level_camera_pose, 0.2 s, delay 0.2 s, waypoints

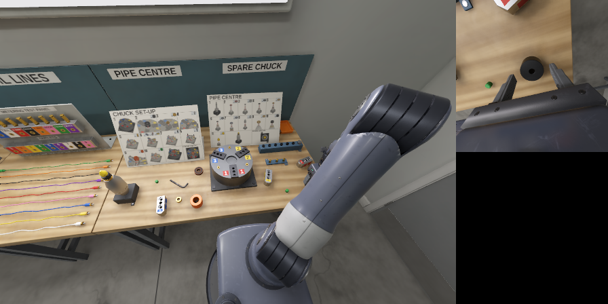R 414 652 364, 0 100 -1, 99 1 12, 72. Base. Head -5 50. Camera 699, 0 77 64, 100 0 0
R604663341500600499599501512072 B500500500 E500500

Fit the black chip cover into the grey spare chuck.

R604667341500600500599500511072 E497498
